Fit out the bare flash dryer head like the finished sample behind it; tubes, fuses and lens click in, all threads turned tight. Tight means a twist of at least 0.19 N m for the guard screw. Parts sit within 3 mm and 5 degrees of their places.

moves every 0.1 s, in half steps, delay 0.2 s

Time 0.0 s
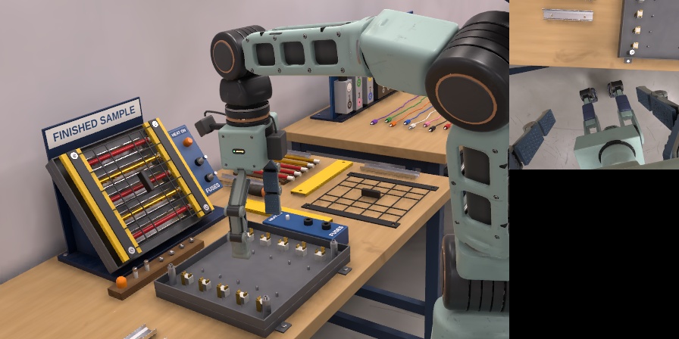C522 R489613460499600500532501595138e552541397

hold
R500496500
R500486500e500486500
R500472500e500470500
R500460500e500460500
R500452500e501458502
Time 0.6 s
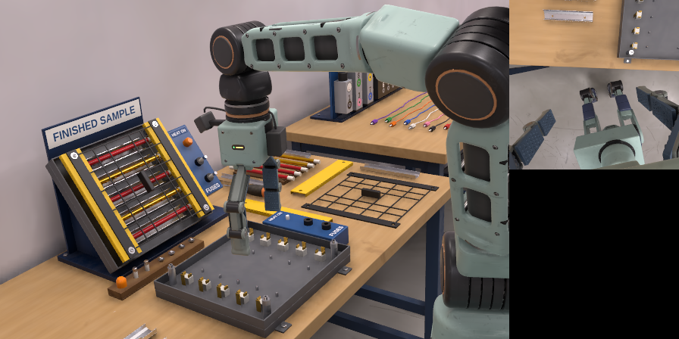C522 R489609460499600500532501595138e552538397

R500450500e501458502
R500458500e500460500
R500462500e500460500
R500462500e500460500
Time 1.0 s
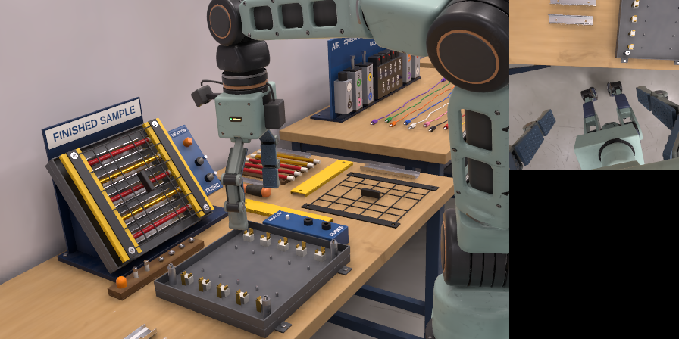C522 R489599460499600500532501595138e552529397

R500460500e500458500
R500458500e500458500
R500458500e500460500
R500460500e500460500
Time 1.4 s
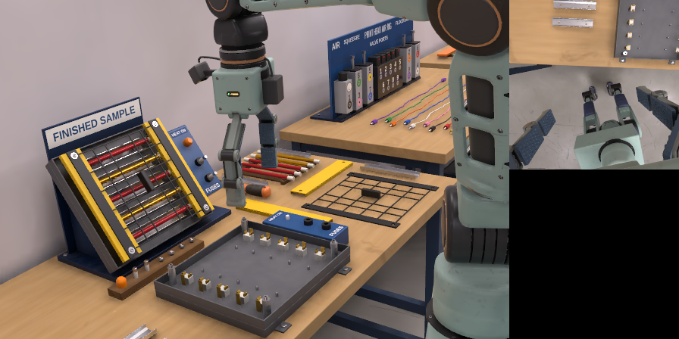C522 R489590460499600500532501595138e552520397

R500460500e500458500
R500462500e500458500
R500472500e499460498
R500482500e499472498
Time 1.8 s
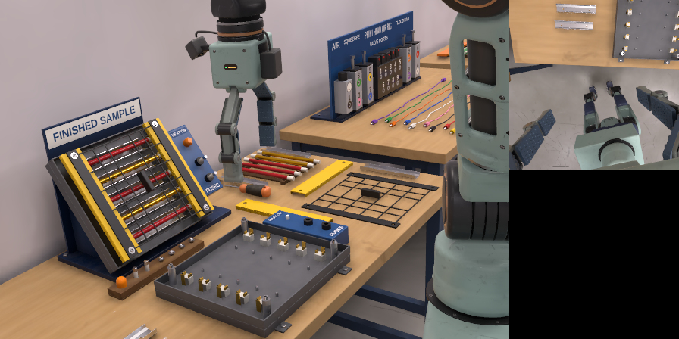C522 R490581460499600500532501595138e552511397

hold
hold
hold
hold
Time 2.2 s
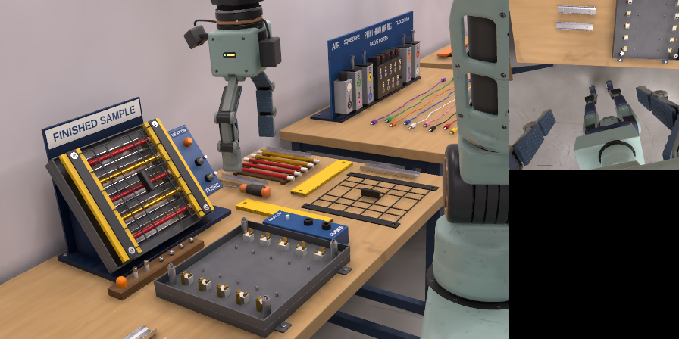C522 R490579460499600500532501595138e552508397

hold
R479512501500490500500
R459530502500480500500
R443554507500472500500e477482554
R435572509500466500500e464486560
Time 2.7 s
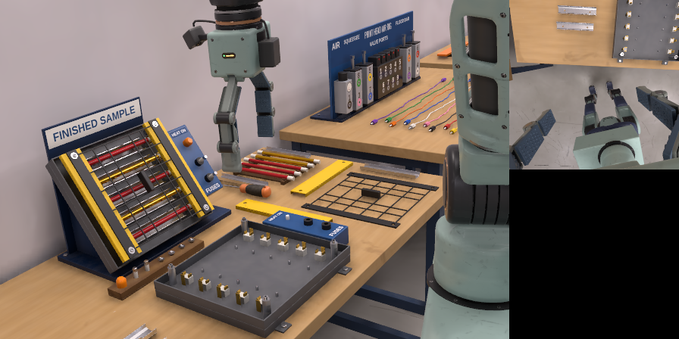C522 R487581460499600500527500596138e551506401

R434582508500462500500e448496553
R435588509501462502500e432512530
R438592510499462503500e420526512
R441592511499464503500e416534505
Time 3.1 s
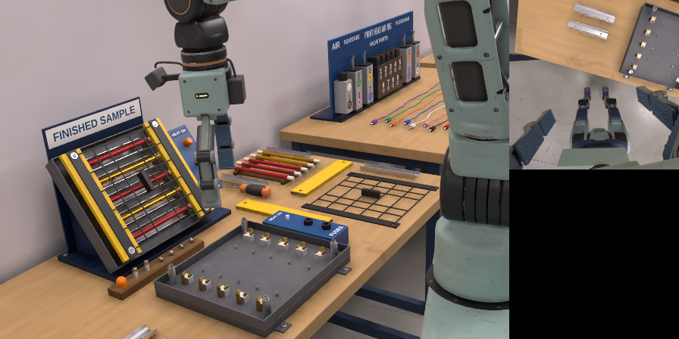C522 R473597461501600499502501600138e539506411

R444592511501464502500e419538505
R442596512501462502500
R442596512499462503500
R445594513499464503460
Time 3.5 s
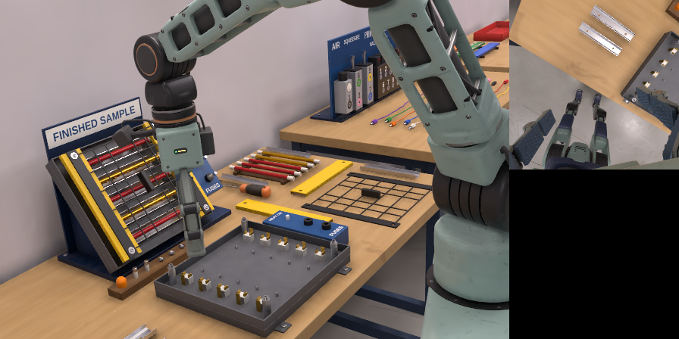C522 R460617463501600499474501597138e520515413

R446594515499464503460e423566501
R443594514501464502460e419584487
R441596515501462502460e418598482
R441594515499462503460e427602489
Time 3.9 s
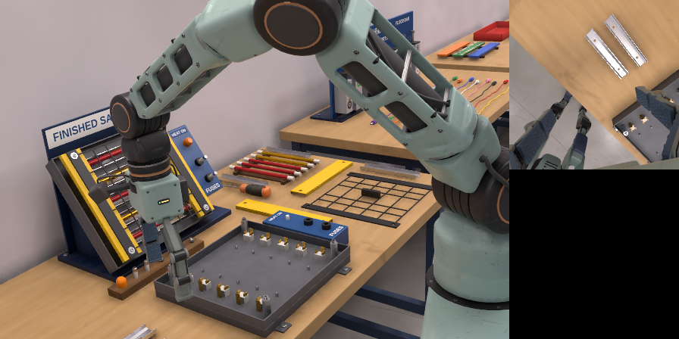C522 R448637466501600499448501586127e502530413

R441592518499464503460e435602498
R442586517501466502460e447592509
R456570513501474502471e464566515
R472550508499482503500e481540514
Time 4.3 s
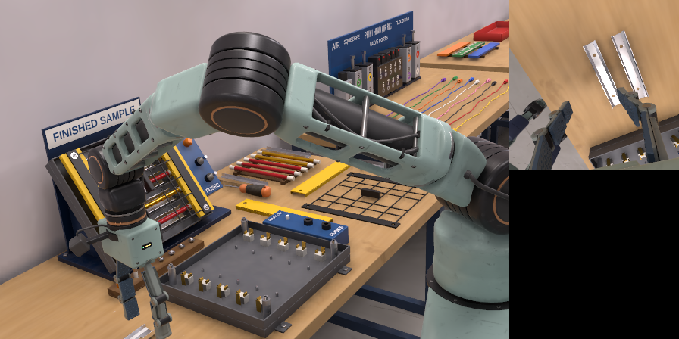C522 R434657469501600499427501568070e487551413

R487524506
hold
R500502500501500502500
hold
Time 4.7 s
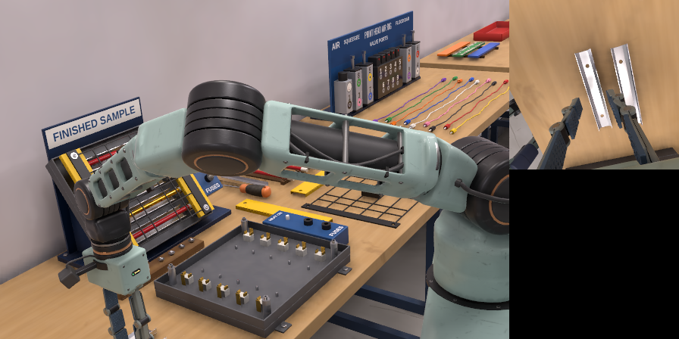C522 R429666471501600499420501560049e485557416

R500502500
R501514502
R501530502
R500536500
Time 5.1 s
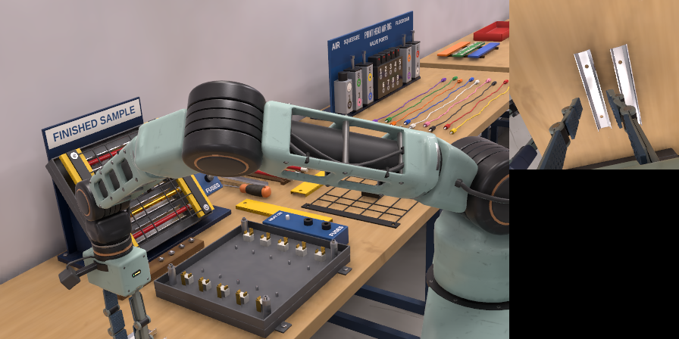C522 R429666471500600500420500560049e484558416

R500534500500498500500
R500524500
R500516500
hold
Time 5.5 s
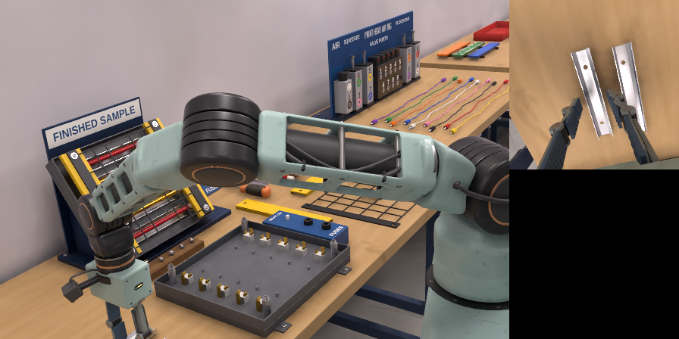C522 R429674471501600500419501559049e483562416

R500502500
R500500500501500502480
hold
R499500498500500500500
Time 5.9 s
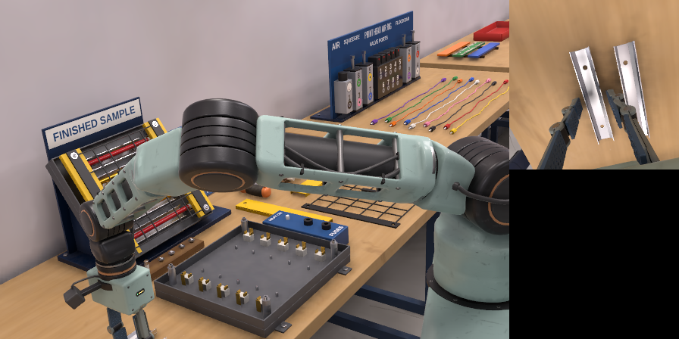C522 R429675471500600500419500559049e483562416

hold
hold
hold
R500500500500500500496
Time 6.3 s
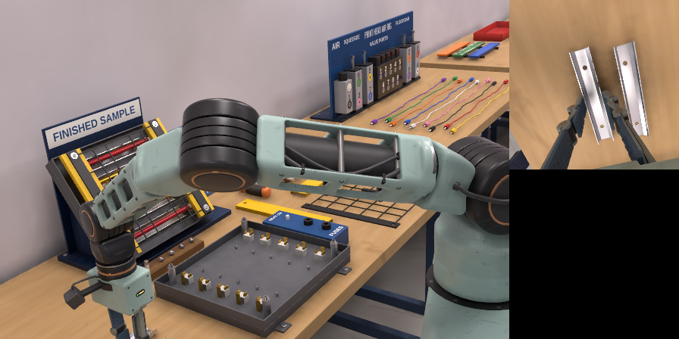C522 R429675471500600500419500559031e483562416

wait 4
R504480507
R510458517
R527446540
R544446564
R554448577e508468528
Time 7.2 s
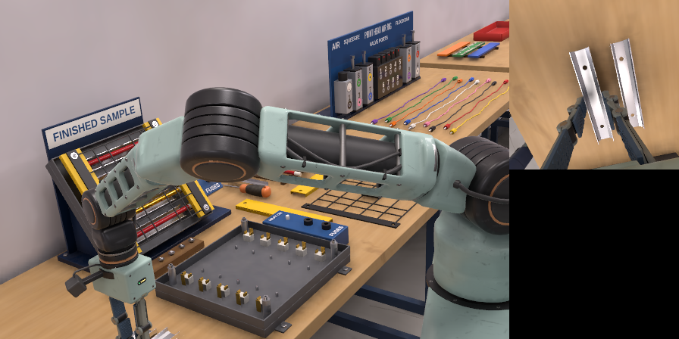C522 R432668475500600500419500559031e484557417

R559452581e503482524
R558458582
R556464583
R556472590
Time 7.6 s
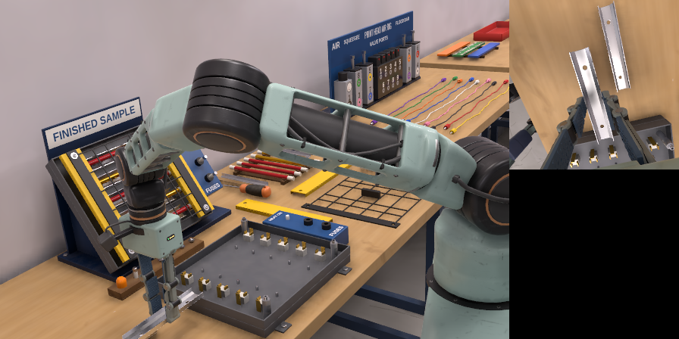C522 R444657492499600500419500559031e486551424

R549476592
R544486595
R542492599
R530500587e494524563
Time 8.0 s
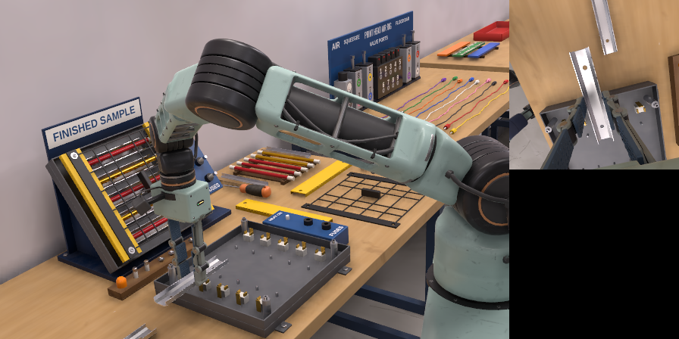C522 R456652513500600500419500559031e486548438

R521504576500502500500e478564537
R518506571e459620518
R511506556501502502500e458660507
R502504529503500501500e474628500
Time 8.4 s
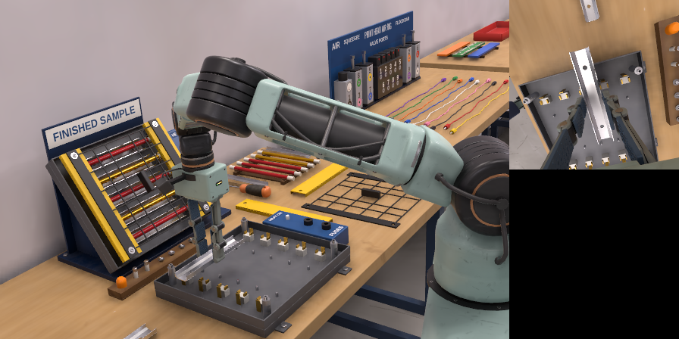C522 R462652530501600500420501560031e481563448

R494502506503498501500e491558496
Re498512497
hold
hold
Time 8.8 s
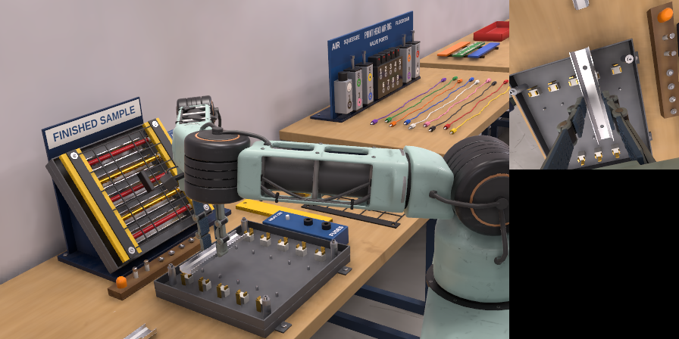C522 R462653534500600501420500559031e478579447

hold
R516484488e502470487
R534466475498502501500e507432477
R551448461500504500500e515404463
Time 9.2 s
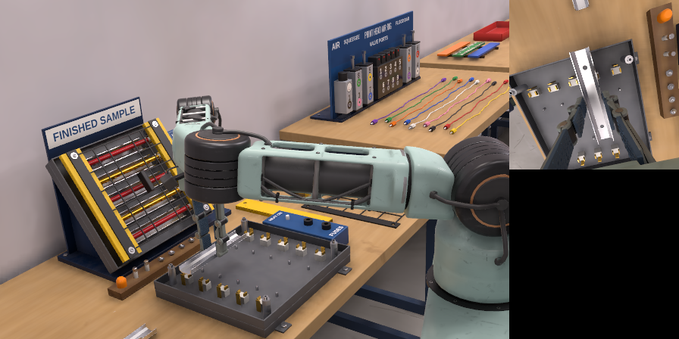C522 R463652533500600501420500559031e478577446

R559442454499506498500e520406457
R564438451499506498500e520428452
R567436452499504498500e518446449
R565436453499504498500e519454451
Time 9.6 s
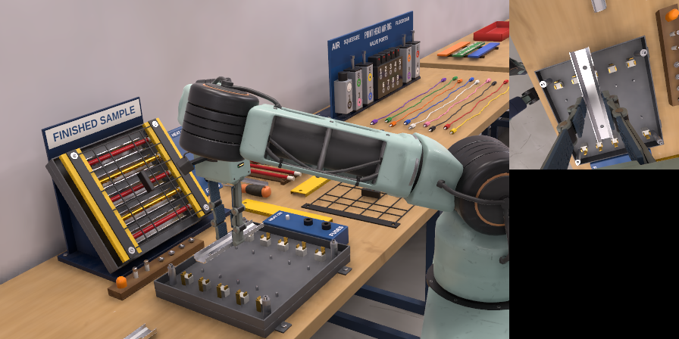C522 R475640524499600501422499563031e482558437

R564434451499506498500e522456451
R564436451498506497500e523460453
R564436451498506497500e526462454
R565434453499506498500e528462454
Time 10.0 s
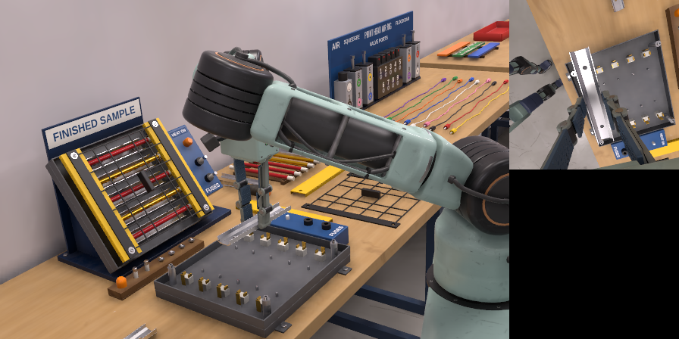C522 R489626513499600500424499565031e487548426

R567434452499506498500e528466454
R565434453499506498500e528470457
R560438456e528474462
R548450463499504498500e522482470
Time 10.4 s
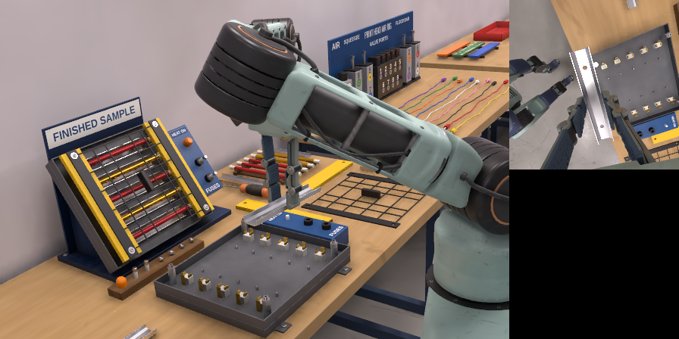C522 R503613503499600500427499569031e493540415

R534466475
R516482488
hold
hold
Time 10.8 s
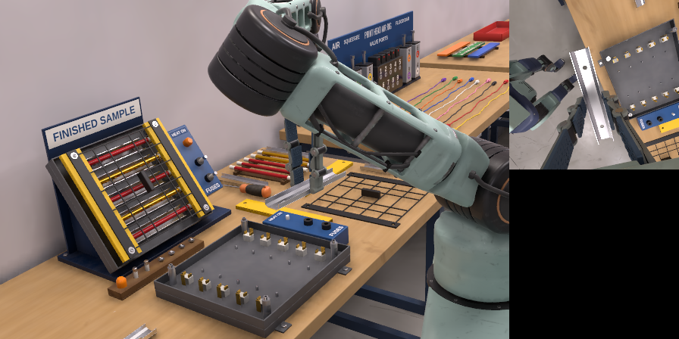C522 R511605497499600500428499570031e497537410

R500500500
hold
Re525470499
R500498500e555438497
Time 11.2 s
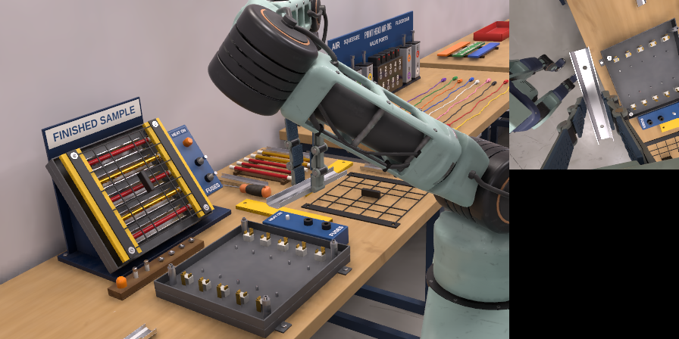C522 R511605497500600500428500570031e497537410

Re570426499
Re573428504
Re574434509
Re574440513
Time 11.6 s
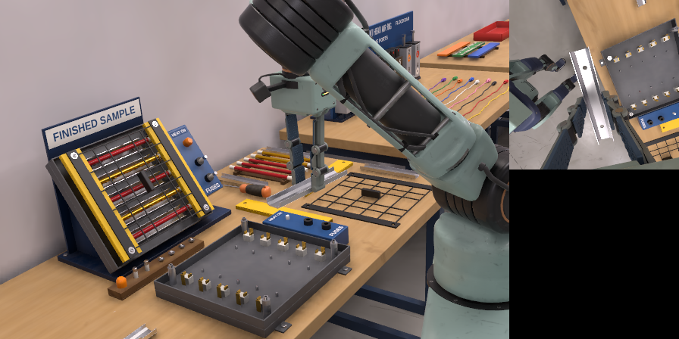C522 R511605497500600500429500570031e510523410

Re573446519
Re576450524
Re576454528
R500498500e574460532
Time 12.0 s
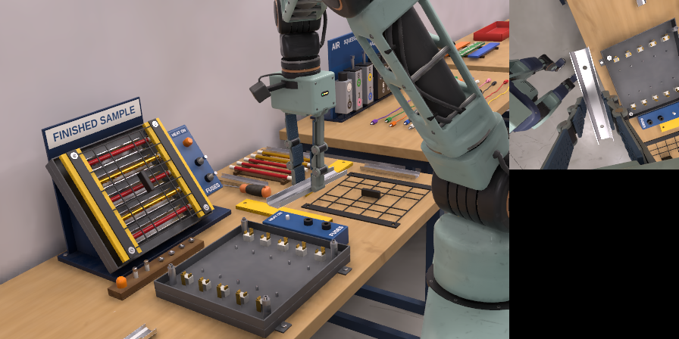C522 R511605497500600500429500570031e526510414

Re570466534
Re569472535
R500498500e564476536
Re560480536
